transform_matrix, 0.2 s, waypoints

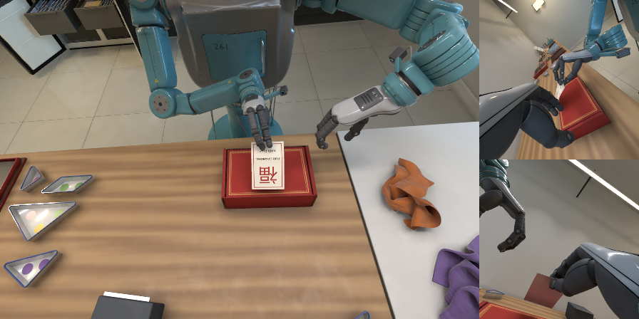R 548 77 164, 88 22 -43, 47 -24 85, 0, tips 15 39 124, 21 48 125, 4 53 125. L 558 229 187, 2 -8 -100, -20 98 -8, 44, tips 15 -18 124, 21 -76 125, 4 -77 125. Base. Camera 885 45 633, -53 -6 -84, 0 100 -7
right matrix: -0.082 0.471 0.878 0.548 0.946 -0.240 0.217 0.077 0.313 0.849 -0.426 0.164; gripper: 0.000; thumb: 0.015 0.039 0.124; index: 0.021 0.048 0.125; middle: 0.004 0.053 0.125
left matrix: -0.979 -0.201 0.019 0.558 -0.202 0.976 -0.082 0.229 -0.002 -0.084 -0.996 0.187; gripper: 0.044; thumb: 0.015 -0.018 0.124; index: 0.021 -0.076 0.125; middle: 0.004 -0.077 0.125
base: 0.000 0.000 0.000

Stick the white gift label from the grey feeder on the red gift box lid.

right matrix: -0.077 0.472 0.878 0.532 0.951 -0.230 0.207 0.078 0.300 0.851 -0.432 0.118; thumb: 0.018 0.054 0.119; index: 0.020 0.044 0.122; middle: 0.005 0.049 0.122
left matrix: -0.997 -0.074 0.005 0.590 -0.075 0.997 -0.029 0.174 -0.003 -0.029 -1.000 0.154; index: 0.021 -0.077 0.125; middle: 0.004 -0.076 0.125
base: 0.000 -0.001 0.000
